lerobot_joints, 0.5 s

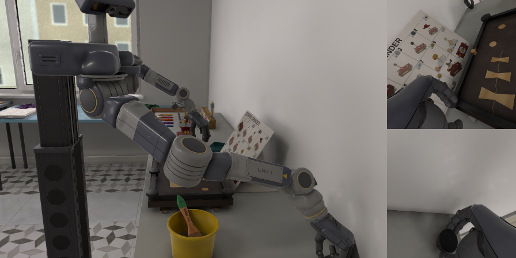R joints 36 68 -89 40 44 -48 56, 685 -393 27, 1 1 -100, 83 -56 0, 38, tips 15 19 124, 24 73 125, 6 72 125, -10 40 65, -22 39 59. L joints 87 98 -117 103 123 -32 -48, 410 340 129, 0 0 -100, -76 64 0, 30, tips 15 -24 124, 24 -69 126, 6 -69 125, -10 -40 66, -22 -39 60. Torso joints 606. Base. Camera 244 -1005 555, 10 96 -26, 100 -10 2
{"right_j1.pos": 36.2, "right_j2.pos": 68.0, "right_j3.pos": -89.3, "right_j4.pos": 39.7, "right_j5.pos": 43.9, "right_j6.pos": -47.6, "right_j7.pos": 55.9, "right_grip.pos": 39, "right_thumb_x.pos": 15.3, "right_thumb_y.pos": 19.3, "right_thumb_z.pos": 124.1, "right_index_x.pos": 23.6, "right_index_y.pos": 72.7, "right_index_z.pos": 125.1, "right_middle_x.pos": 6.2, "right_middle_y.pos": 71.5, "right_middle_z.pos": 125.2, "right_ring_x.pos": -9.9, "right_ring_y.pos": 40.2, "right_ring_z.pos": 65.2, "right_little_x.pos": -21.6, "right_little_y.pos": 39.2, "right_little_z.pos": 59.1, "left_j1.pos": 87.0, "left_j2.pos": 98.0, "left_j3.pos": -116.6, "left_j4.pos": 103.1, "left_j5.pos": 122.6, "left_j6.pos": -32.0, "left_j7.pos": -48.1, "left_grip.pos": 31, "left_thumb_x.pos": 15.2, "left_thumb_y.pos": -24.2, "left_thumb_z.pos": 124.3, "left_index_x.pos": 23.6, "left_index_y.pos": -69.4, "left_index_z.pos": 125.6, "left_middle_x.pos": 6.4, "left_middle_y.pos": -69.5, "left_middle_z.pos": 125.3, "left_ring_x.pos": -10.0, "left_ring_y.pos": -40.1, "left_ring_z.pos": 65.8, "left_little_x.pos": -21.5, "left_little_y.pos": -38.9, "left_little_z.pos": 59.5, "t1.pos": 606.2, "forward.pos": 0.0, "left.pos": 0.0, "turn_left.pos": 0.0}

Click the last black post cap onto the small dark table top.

{"right_j1.pos": 38.6, "right_j2.pos": 69.0, "right_j3.pos": -89.1, "right_j4.pos": 45.8, "right_j5.pos": 43.2, "right_j6.pos": -50.7, "right_j7.pos": 57.1, "right_grip.pos": 23, "right_thumb_x.pos": 16.2, "right_thumb_y.pos": 42.4, "right_thumb_z.pos": 119.1, "right_index_x.pos": 22.8, "right_index_y.pos": 62.5, "right_index_z.pos": 123.0, "right_middle_x.pos": 6.3, "right_middle_y.pos": 61.4, "right_middle_z.pos": 122.1, "right_ring_x.pos": -9.8, "right_ring_y.pos": 40.2, "right_ring_z.pos": 59.9, "right_little_x.pos": -20.5, "right_little_y.pos": 40.4, "right_little_z.pos": 54.8, "left_j1.pos": 87.1, "left_j2.pos": 98.0, "left_j3.pos": -116.6, "left_j4.pos": 103.2, "left_j5.pos": 122.6, "left_j6.pos": -31.9, "left_j7.pos": -48.1, "left_grip.pos": 32, "left_thumb_x.pos": 15.1, "left_thumb_y.pos": -23.8, "left_thumb_z.pos": 124.5, "left_index_x.pos": 23.6, "left_index_y.pos": -69.3, "left_index_z.pos": 125.6, "left_middle_x.pos": 6.5, "left_middle_y.pos": -70.1, "left_middle_z.pos": 125.6, "left_ring_x.pos": -10.0, "left_ring_y.pos": -40.1, "left_ring_z.pos": 66.2, "left_little_x.pos": -21.2, "left_little_y.pos": -39.3, "left_little_z.pos": 59.4, "t1.pos": 606.3, "forward.pos": 0.0, "left.pos": 0.0, "turn_left.pos": 0.0}
